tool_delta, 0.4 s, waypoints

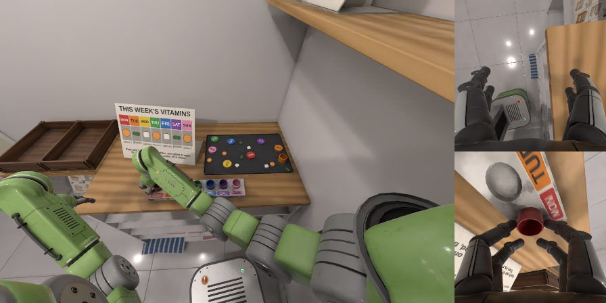R -341 642 352, -30 94 16, -47 0 -88, 42, tips 18 -29 147, 18 30 147, -18 19 144, -18 -19 145. L -558 579 171, -28 96 3, 10 0 100, 126, tips 18 74 147, 18 -74 147, -18 -74 147, -18 74 147. Base. Camera 692, 0 76 65, 100 0 0

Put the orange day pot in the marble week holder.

R500500500500500500512t500493500i500506500m500516502r500484502 L500500500500500500500 B500500500
